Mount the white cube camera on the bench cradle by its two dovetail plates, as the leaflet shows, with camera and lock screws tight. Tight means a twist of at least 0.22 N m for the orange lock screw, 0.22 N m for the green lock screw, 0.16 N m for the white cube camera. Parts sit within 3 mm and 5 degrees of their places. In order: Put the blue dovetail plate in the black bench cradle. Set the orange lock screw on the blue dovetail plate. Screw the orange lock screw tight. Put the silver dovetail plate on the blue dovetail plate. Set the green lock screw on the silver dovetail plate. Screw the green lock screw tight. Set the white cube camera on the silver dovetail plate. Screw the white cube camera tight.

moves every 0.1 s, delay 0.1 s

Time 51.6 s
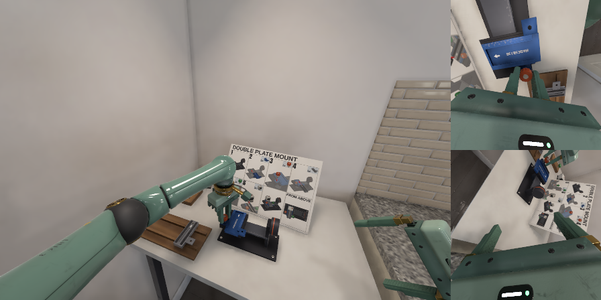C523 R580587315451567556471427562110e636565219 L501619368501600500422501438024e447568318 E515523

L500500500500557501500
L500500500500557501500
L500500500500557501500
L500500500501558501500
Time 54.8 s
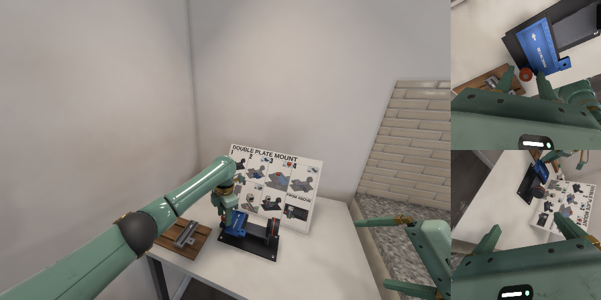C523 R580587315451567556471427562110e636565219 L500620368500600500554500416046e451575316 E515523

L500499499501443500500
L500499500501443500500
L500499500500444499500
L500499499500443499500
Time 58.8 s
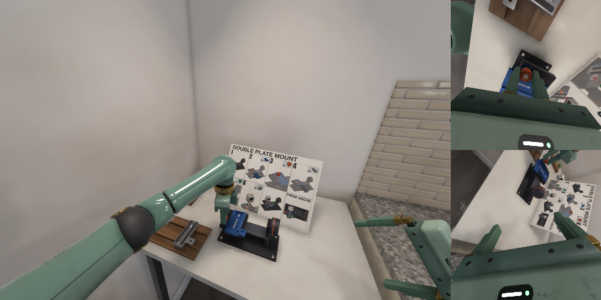C523 R580587314451567556471427562110e636565219 L500620368500600499525501597024e450572317 E515523

L500501499501557500500
L500501499500557500500
L500501499500556500500
L500501499500556500500
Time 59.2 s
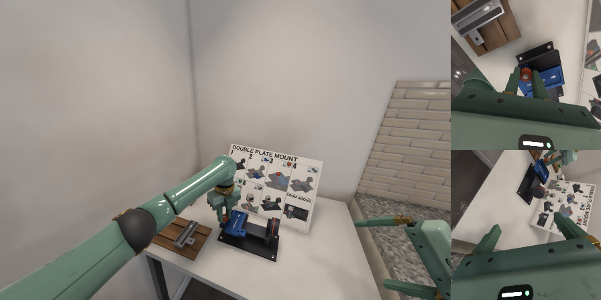C523 R580587315451567556471427562110e636565219 L500620368500600499590501544024e451573316 E515523

L500501499500558501500
L500501499501557501500
L500501499501556501500
L499501499500557501500
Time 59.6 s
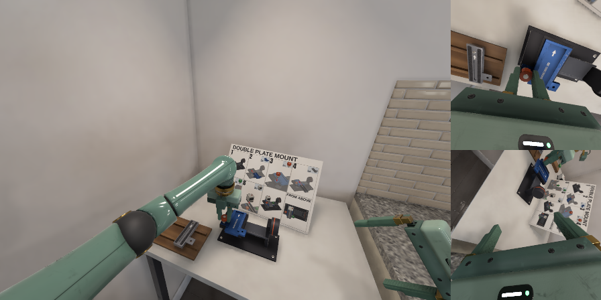C523 R580587315451567556471427562110e636565219 L501620368500600500591500459024e451575316 E515523

L499501499500558501500
L499501499500544501500
L499501499500521501500
L499501499500505501522
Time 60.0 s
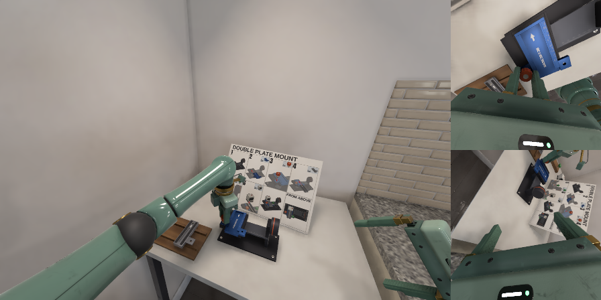C523 R580587315451567556471427562110e636565219 L501620368501600500542500409024e451575316 E515523

hold
hold
hold
L500499499500487500500
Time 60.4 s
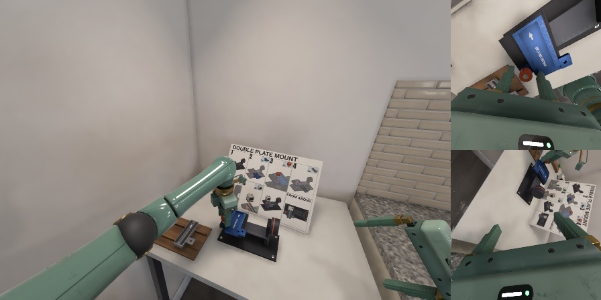C523 R580587315451567556471427562110e636565219 L500620368500600500541500409046e451576315 E515523

L500499499500464500500
L500499500500448500500
L500499500500443500500
L500499500501443500500
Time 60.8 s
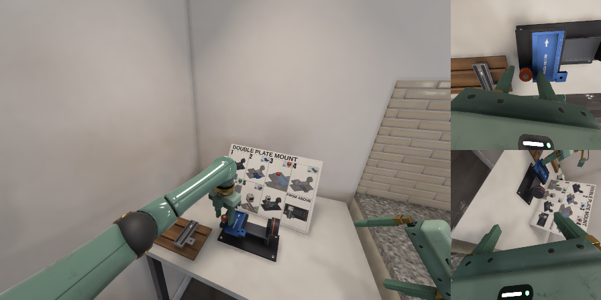C523 R580587315451567556471427562110e636565219 L501620368499600500584500445046e451575316 E515523

L499499500501443500500
L499500499500444499500
L500500499500443499500
L500500500500443500500
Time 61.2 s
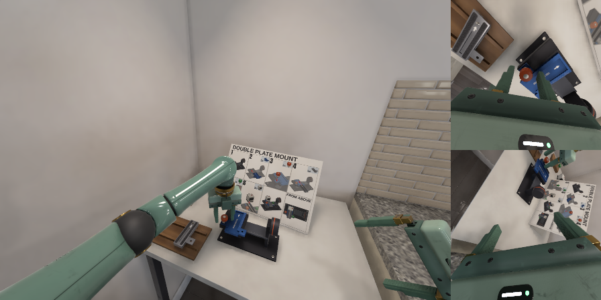C523 R580587315451567556471427562110e636565219 L501620368500600500596500529046e451574316 E515523

L499499500500443500500
L500499499500443499500
L500499499500444499500
L500499500500443500500
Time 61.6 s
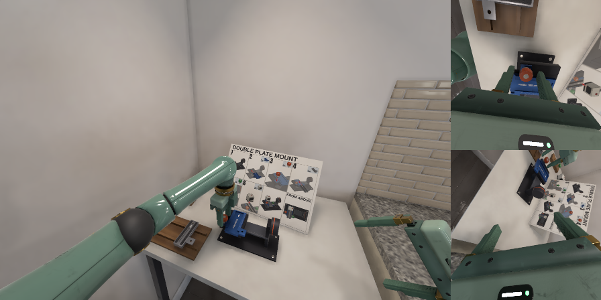C523 R580587315451567556471427562110e636565219 L501620368500600500540500592046e450573316 E515523

L500499500500443500500
L500499499500443499500
L499500499500443499500
L500500500500443499500
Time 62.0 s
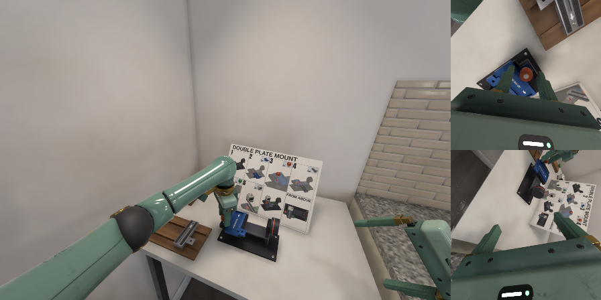C523 R580587315451567556471427562110e636565219 L500620368500600500455500590046e449572317 E515523

L500500500500443499500
L500499499499443499500
L499499499499444499500
L499499500500443500500
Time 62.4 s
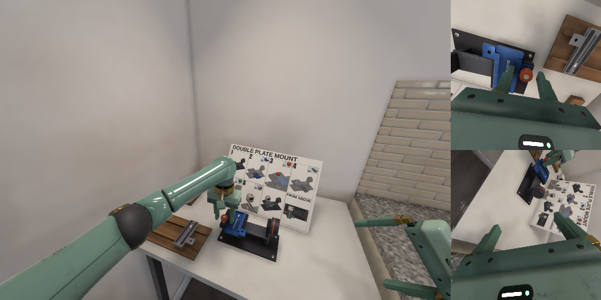C523 R580587315451567556471427562110e636565219 L501620368501600499403501524046e449571317 E515523

L500499500500443500500
L500499500500444499500
L500500500500443499500
L500499499500456499500
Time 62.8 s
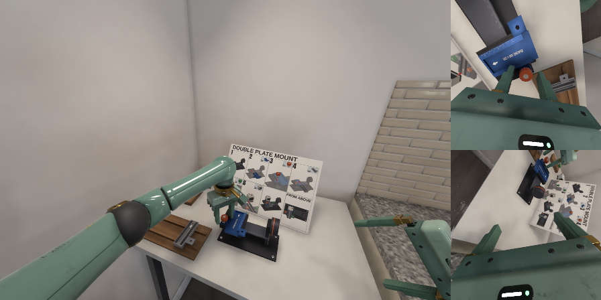C523 R580587315451567556471427562110e636565219 L500620368500600500419500441046e448570318 E515523

L500499499500479500500
hold
hold
hold
L499500500500500500466
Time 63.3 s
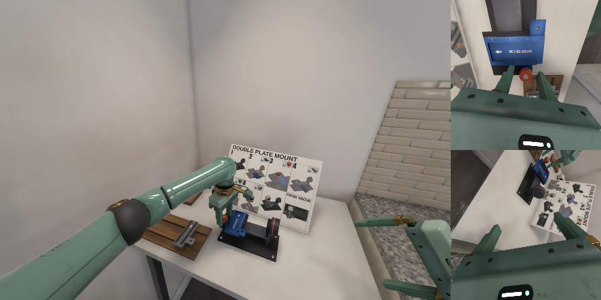C523 R580587315451567556471427562110e636565219 L501620368500600500440500420046e447569318 E515523

hold
hold
hold
L500500499500513500500
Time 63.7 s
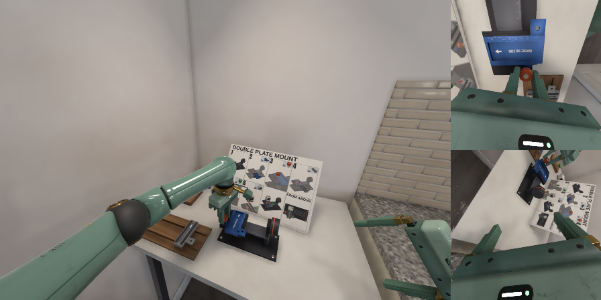C523 R580587315451567556471427562110e636565219 L500620368500600500440500420025e447569318 E515523

L500500499500536500500
L500500499500552500500
L500500499500557500500
L500500499500557501500
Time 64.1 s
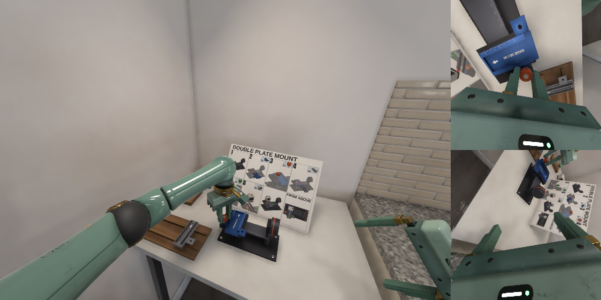C523 R580587315451567556471427562110e636565219 L500620368501600500410500456025e448570318 E515523

L500500499500556501500
L500500499500556501500
L500500499500557501500
L500500499501557501500
